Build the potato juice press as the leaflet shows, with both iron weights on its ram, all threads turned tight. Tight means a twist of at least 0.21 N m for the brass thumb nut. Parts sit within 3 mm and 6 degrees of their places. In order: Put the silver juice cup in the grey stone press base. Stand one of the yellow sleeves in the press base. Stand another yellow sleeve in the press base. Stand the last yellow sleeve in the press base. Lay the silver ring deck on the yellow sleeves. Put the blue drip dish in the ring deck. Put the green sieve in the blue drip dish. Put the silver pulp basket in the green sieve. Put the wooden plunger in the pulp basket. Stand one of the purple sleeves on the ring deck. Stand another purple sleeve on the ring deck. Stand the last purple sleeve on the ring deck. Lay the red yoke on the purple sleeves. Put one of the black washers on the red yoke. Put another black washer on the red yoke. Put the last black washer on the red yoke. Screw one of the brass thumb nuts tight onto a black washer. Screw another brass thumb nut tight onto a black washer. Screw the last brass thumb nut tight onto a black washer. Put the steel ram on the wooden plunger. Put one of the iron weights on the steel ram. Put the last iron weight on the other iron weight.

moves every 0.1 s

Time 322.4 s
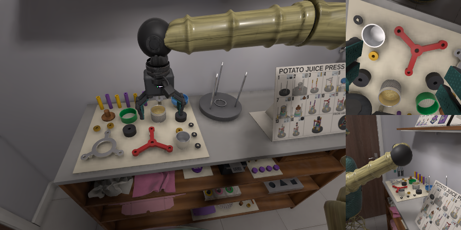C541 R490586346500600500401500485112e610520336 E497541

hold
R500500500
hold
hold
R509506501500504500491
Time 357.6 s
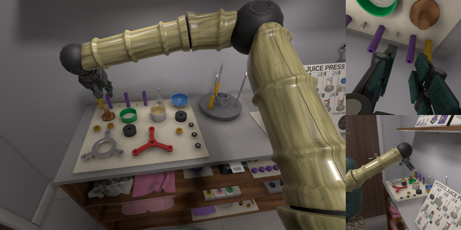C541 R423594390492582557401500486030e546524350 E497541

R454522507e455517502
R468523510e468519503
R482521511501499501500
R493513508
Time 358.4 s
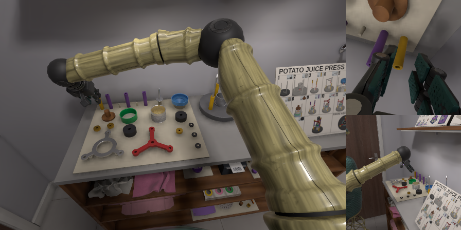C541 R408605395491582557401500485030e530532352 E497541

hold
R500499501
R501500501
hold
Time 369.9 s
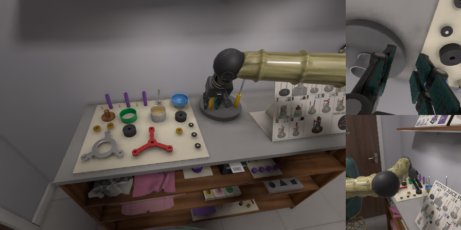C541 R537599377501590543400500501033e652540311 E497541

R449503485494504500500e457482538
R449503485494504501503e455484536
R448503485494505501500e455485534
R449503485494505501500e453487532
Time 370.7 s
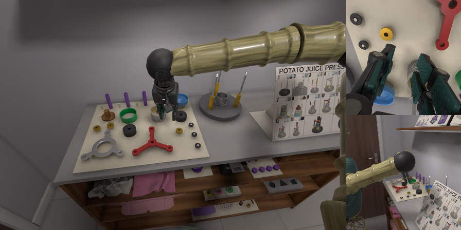C541 R492601364505596526401500516036e611528339 E497541

R449502485495504501503e451496521
R449503485495504502500e452498518
R449504485494505502500e452500517
R449503485494505502500e452501515
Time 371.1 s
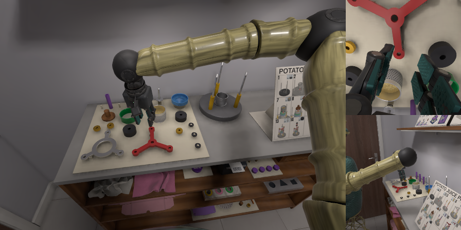C541 R470603357505598517403501523039e589527347 E497541

R449503485494504502500e452503513
R449503485495504502500e453504511
R449503485495504502503e453505509
R449503485495505502500e454506507
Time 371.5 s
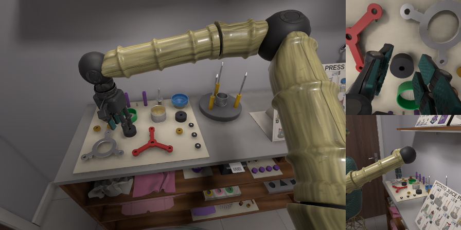C541 R448604350504600509404501529042e567528352 E497541

R449504485495505503500e455509506
R450508485495504503500e456511505
R455513487495504502500e459513504
R468518491496503502500e470513503
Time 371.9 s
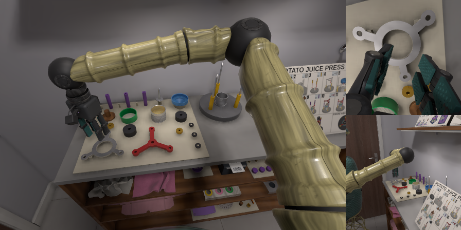C541 R428608344501600501407501535042e547533354 E497541

R482520494e484513503
R493513498
R499505500500500501500
hold
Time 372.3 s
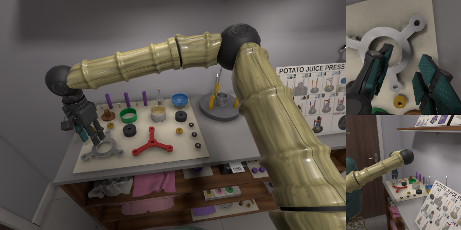C541 R425613343500600500407500536042e543536355 E497541

hold
hold
hold
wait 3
R501511501
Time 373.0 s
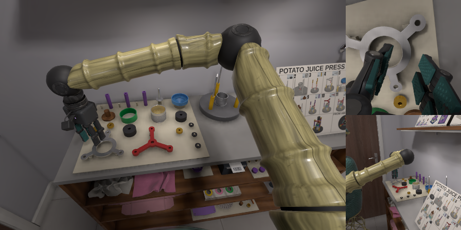C541 R425613343500600500407500536042e543536355 E497541

R501521501500501500500e499509503
R501523501e498513504
R500519501e498510503
R500511500e499506502
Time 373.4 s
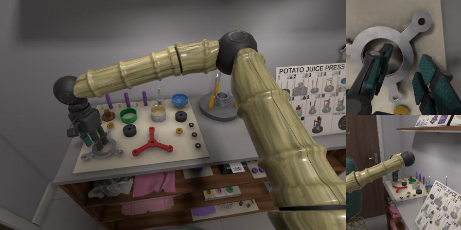C541 R425622344500600500407500537042e542540356 E497541

hold
R500500500
R500500500500500500473
hold
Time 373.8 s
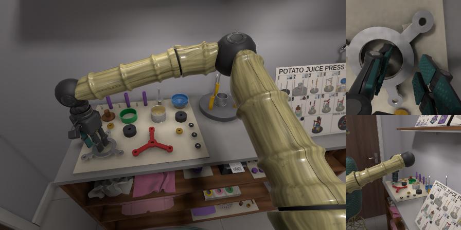C541 R425623344500600500407500537042e542541356 E497541

hold
hold
hold
hold
R501485500
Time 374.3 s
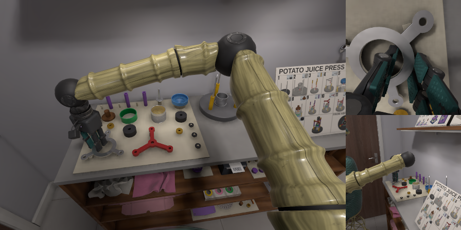C541 R425623344500600500407500537026e542541356 E497541

R503471501e506485496
R511463505e515484496
R521465510e524485496
R529468516e532486496
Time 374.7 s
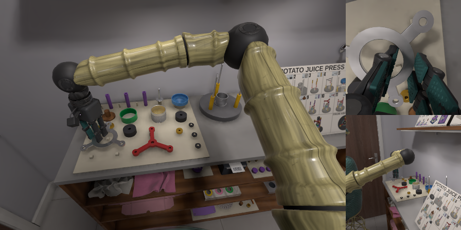C541 R430609346500600501407499537026e549534355 E497541

R535472519e537490497
R540475521e541492496
R543477522e543491494
R544478522e543494493
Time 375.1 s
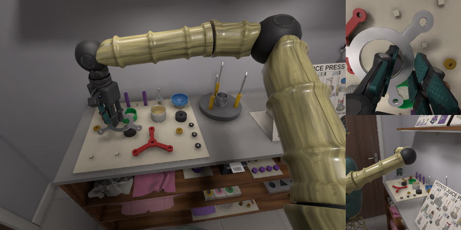C541 R447598355499600500407499537026e567530353 E497541

R544479523e542496493
R545480524e541496491
R545480524e540497490
R545479523e539498489
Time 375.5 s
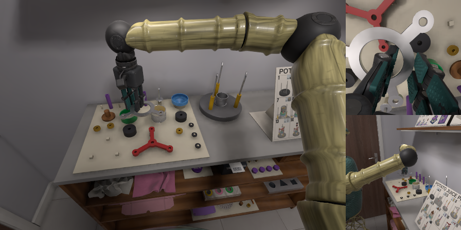C541 R466589366499600500407499537026e585529349 E497541

R544479523e537498488
R544479523500501499500e535498487
R544480523e533498486
R544479523e532499486
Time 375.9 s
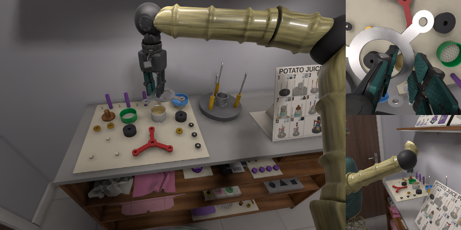C541 R485580376500600500407500538026e601529344 E497541

R544479523e530499486
R544480524e529500486
R545483524e528502486
R546486525e526503487
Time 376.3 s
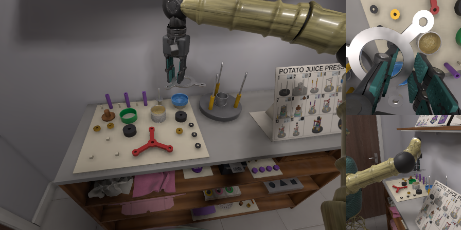C541 R505572386500600500407500538026e614529338 E497541

R546489525e525504487
R547492525e524506487
R547496525e523508488
R548498525e521508489
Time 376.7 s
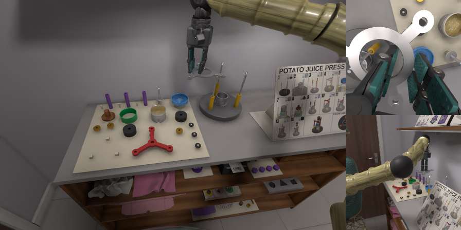C541 R526568397500600500407500538026e625532333 E497541

R547500525e520508489
R546501525500500500500e518508490
R545501524e515506491
R538501520e512506493
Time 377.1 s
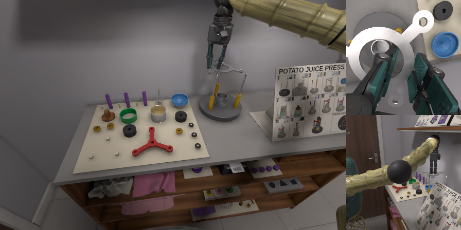C541 R546569408499600499407500538026e633536328 E497541

R527500514e508505495
R513499508501500499500
R503499502
hold
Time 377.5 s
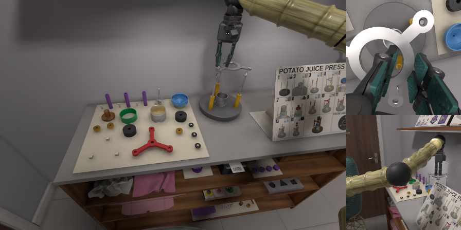C541 R554569412500600500407500538026e635537327 E497541

hold
R500499500
hold
R499501500
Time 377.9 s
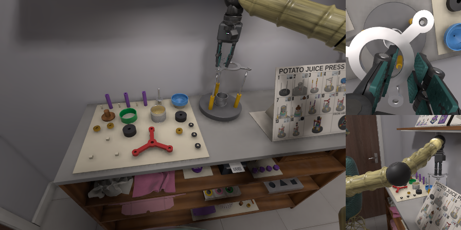C541 R554569412500600500407500538026e635537327 E497541

R498506500500501500500
R499509501
R500510501
R500512500
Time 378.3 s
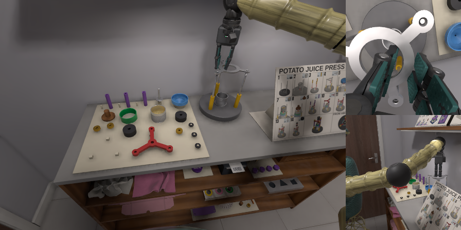C541 R554573413500600500408500539026e635538327 E497541

R499515499
R499521500e504511501
R499527500e505514501
R500532500e505515501
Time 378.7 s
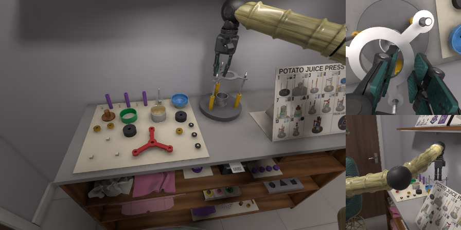C541 R554582413500600500408500539026e637542327 E497541

R500532499e505515501
R500531499
R499528500
R499523500
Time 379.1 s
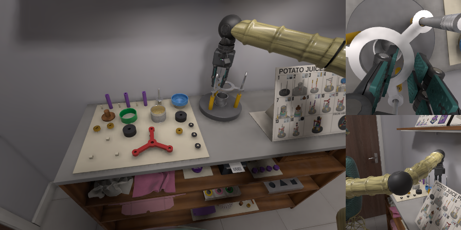C541 R554596413500600500408500539026e638547328 E497541

R499517500
R500509499
R500503499
hold
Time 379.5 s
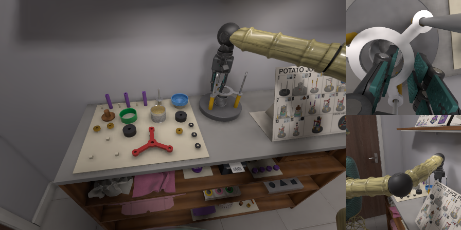C541 R554601413500600500408500539026e639549328 E497541

R499500500
hold
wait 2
R499499499
hold
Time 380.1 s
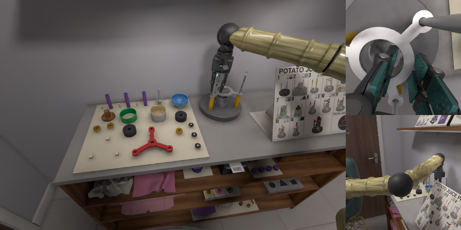C541 R554601412500600500408500539026e639549328 E497541

R499499500
R499499500
hold
R499499500500500500517
hold
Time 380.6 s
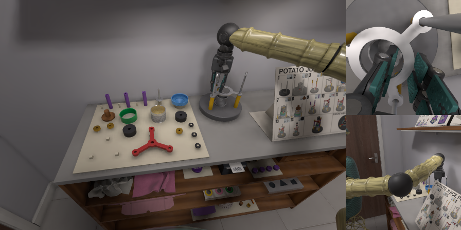C541 R553601413500600500408500539030e639549328 E497541

hold
hold
R500500499
hold
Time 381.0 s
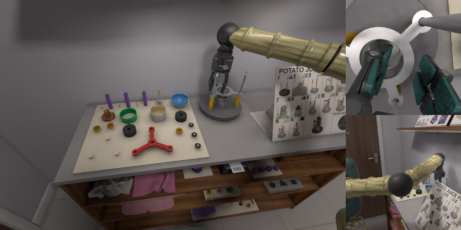C541 R554601412500600500408500539043e639548328 E497541

hold
hold
R499485500e499498500
R499470500e497491500
R499458499e495483499
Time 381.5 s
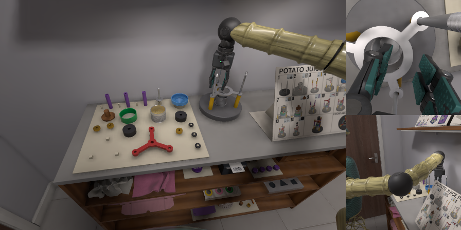C541 R553595412500600500408500539043e638547328 E497541

R499453499e494481499
R500453500e493482499
R499457500e492483500
R496468500500499500500e493488501
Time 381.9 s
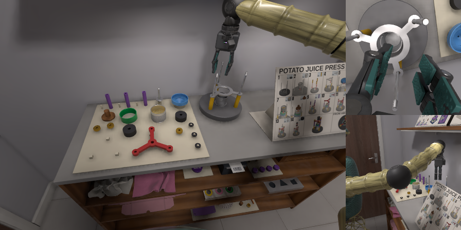C541 R553575413499600500408499539043e636539327 E497541

R491480500500497499510
R482498501500494499500
R472512501500491500522
R463523501500488500500e482508517
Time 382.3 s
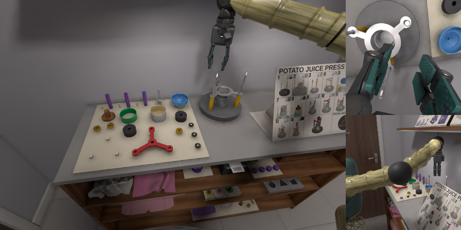C541 R546573413500600500405500531043e631537330 E497541

R458529502500486500533e479511520
R456532502500486500500e478513520
R457531502500486500515e477511519
R458531501500486501500e476510518
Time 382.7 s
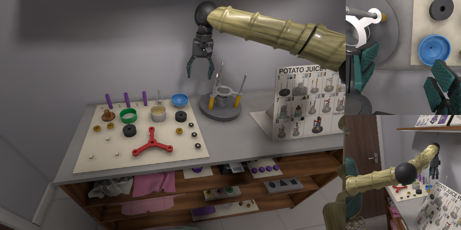C541 R528586414500600500401500510085e621542339 E497541

R458532501500486501511e475512518
R461534502501487500500e477516517
R466535502501489500504e479516515
R477532501500492501500e486515511
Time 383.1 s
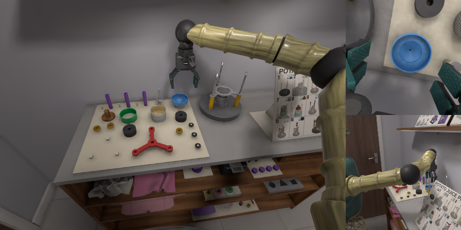C541 R511600414501600500400501491099e610547346 E497541

R487526500500496501500e494513506
R496515500
R499505499
hold
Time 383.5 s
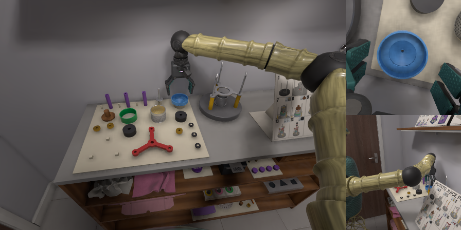C541 R508608414500600500401500487099e608551348 E497541

hold
R500500500
hold
R500500500
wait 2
R501508499
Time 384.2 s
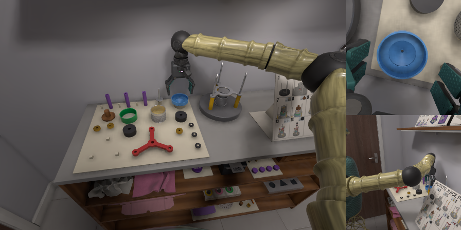C541 R508608414500600500401500487099e608551348 E497541

R502516499
R502520499
R501520499e503511501
R500517499e502510501
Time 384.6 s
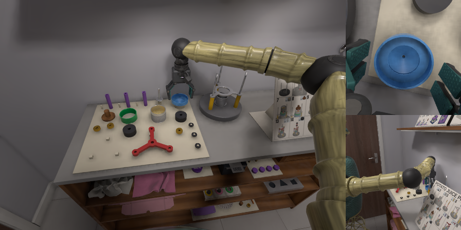C541 R509615414500600500401500487099e609554348 E497541

R500514500e501508501
R500507500
hold
hold
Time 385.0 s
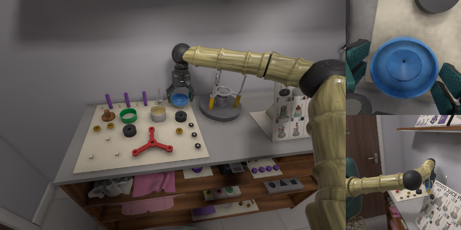C541 R509620414500600500401500487099e610556349 E497541

R499500500500499500476
hold
hold
hold
hold
